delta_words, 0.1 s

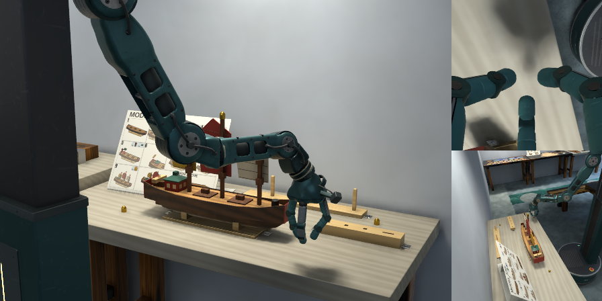R 200 551 1377, -1 100 0, -98 -1 -18, 27, tips 0 -21 152, 19 11 153, -19 11 152. Base. Camera 1377, 0 24 97, 100 0 0

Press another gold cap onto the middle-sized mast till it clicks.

R right 2 down 11 near 2 tipright 1 open 1t500500500i500500500m500500500 B500500500
